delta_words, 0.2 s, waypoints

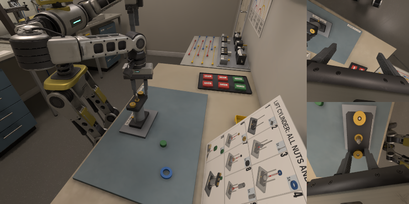R -71 374 572, 0 100 0, -100 0 7, 36. L -94 167 826, 0 100 0, 7 0 100, 110. Base. Camera 526, -3 60 80, 100 5 0

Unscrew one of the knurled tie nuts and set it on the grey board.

R right 0 cw 4 close 36 L down 1 away 1 B499500500
